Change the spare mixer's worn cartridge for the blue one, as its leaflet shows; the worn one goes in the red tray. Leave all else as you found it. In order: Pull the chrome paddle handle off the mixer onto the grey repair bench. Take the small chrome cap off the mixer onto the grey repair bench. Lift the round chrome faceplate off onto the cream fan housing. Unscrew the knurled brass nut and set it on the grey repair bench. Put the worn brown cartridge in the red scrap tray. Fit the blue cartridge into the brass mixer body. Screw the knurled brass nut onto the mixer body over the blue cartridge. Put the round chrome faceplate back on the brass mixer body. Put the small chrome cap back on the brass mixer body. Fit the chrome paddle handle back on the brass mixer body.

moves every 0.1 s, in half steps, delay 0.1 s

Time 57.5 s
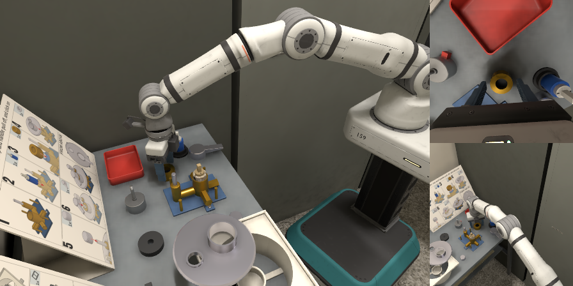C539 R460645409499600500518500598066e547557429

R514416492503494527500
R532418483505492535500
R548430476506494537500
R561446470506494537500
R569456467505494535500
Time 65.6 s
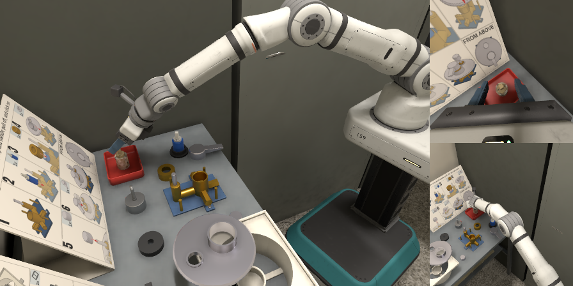C539 R432629421434574514520500598057e553545430

R612482529500510500500
R614496530500512500500
R616500529500512500500
R617504526500512500500
R613512528501510497500
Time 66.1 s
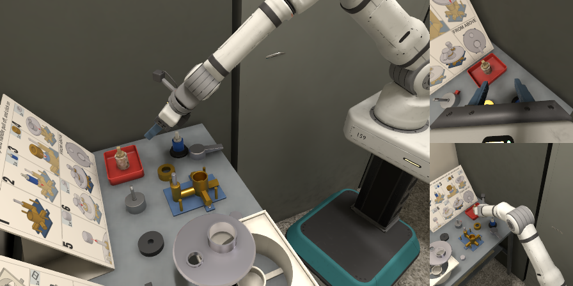C539 R460626428435573520529500596057e568524433

R599522526501510497500
R580528521499508498500
R547522512500506500500
hold
hold
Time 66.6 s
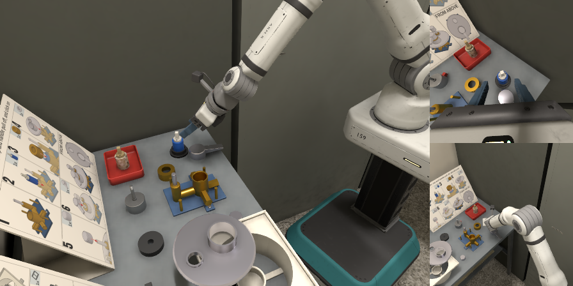C539 R476631433436573524535500594057e574518433

hold
hold
R480526509
R462548517499502498500
R453560521
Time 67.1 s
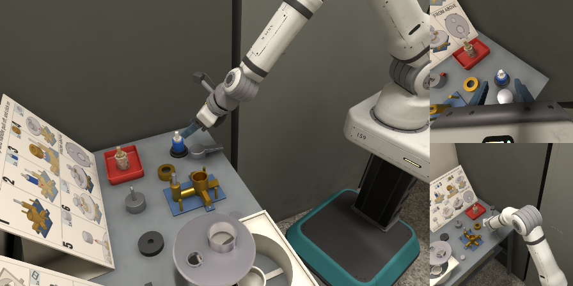C539 R472635435437574524535500594057e569522433

R459548516500502500500
R472534510
R479524507500502500500
R489512505
hold
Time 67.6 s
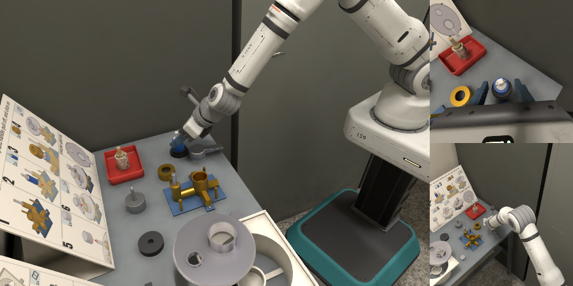C539 R465644437438574525537500593057e562530434

R500498500
R500498500500500500460
R499500498500500500460
R500500500500500500460
R500500500500500500460
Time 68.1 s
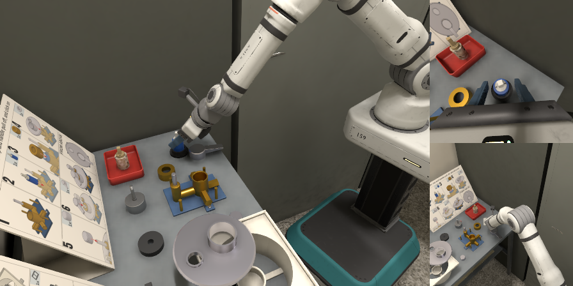C539 R465644437437574525537500593047e562530434

R500500500500500500460
R500498500500500500462
hold
hold
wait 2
R502476499
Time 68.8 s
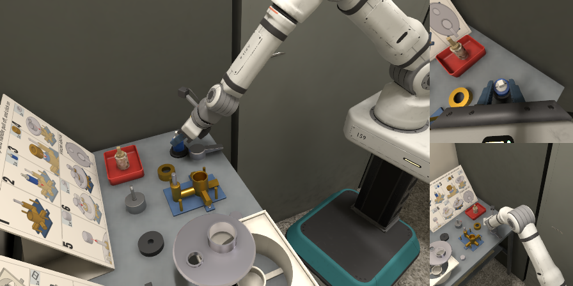C539 R465644437438574525537500593033e562530434

R503452497500498500500
R510424478500488500500
R517416455500478500500
R528422426500472500500
R540442408500472500500
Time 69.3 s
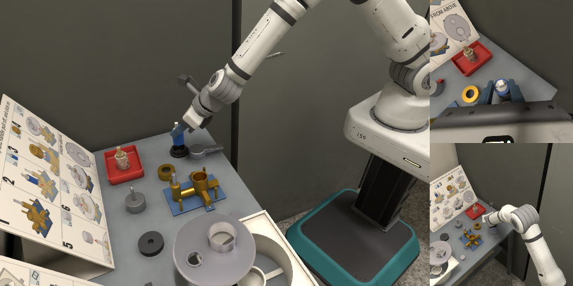C539 R468627429435574517525500597033e572520434

R545464394500472500500
R547478389500472500500
R546492387499470498500
R546502392499470498500
R538514408500474500500
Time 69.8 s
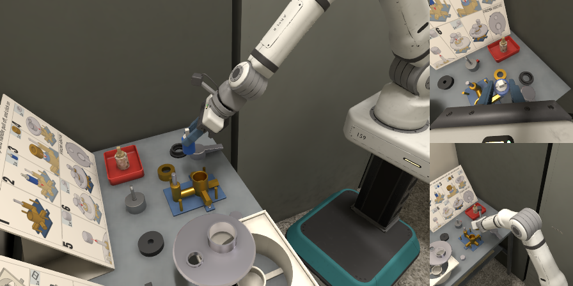C539 R479622405433574503503499600033e582514426

R531524431500482500500
R516530462499490498500
R505526487497496499500
R502514499498498501500
hold
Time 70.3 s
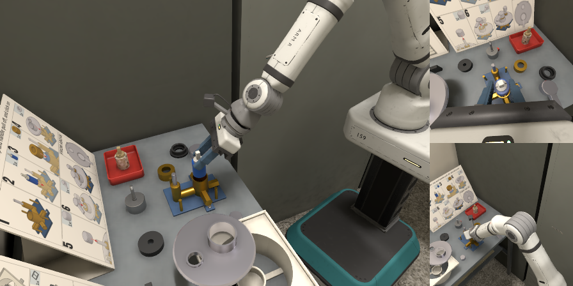C539 R484628393433574494492500600033e581516422

hold
R500500500
hold
R498502501
R499502503
R499506503
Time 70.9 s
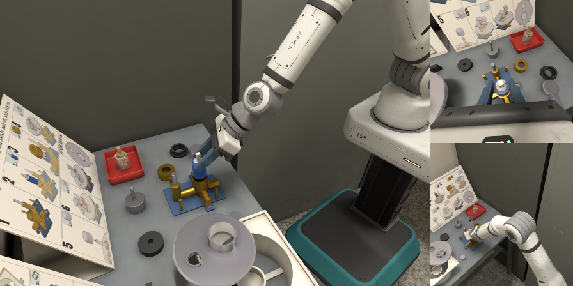C539 R484628393433574494491500600033e580516422

R501512502
R500518500
R500520500
R500516500
hold
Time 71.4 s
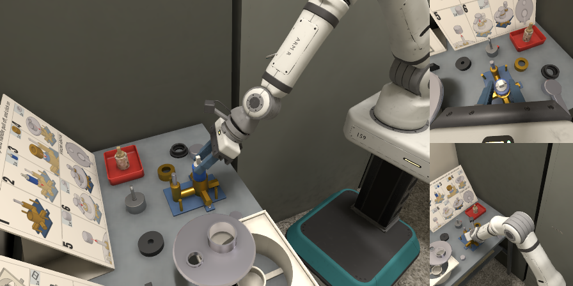C539 R484632393433574494491500600033e578518421

hold
hold
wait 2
R500512500
R500526500
R500532500
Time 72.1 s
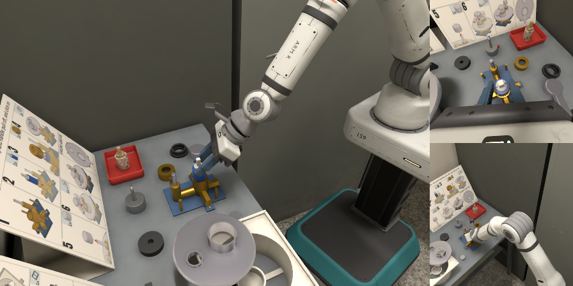C539 R484634393433574494491500600033e577520420

R500526500
hold
R502506499
hold
hold
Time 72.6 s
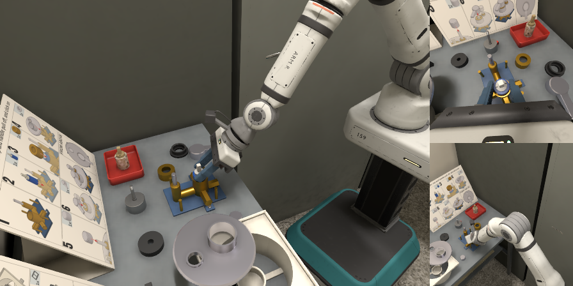C539 R484638393432573494491500600033e575521420

R500506500499500498525
hold
hold
R500504500
hold
hold
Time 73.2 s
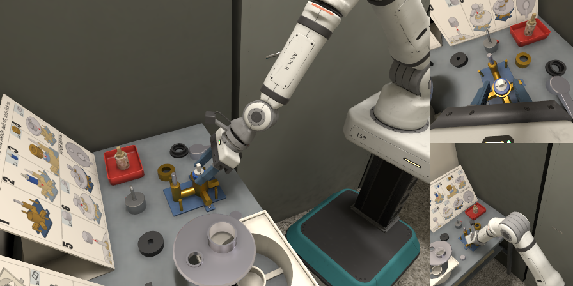C539 R484639393433574494491500600058e575521420

R500496500
R500484500
R500468500
R501446502
R497436503503502501508
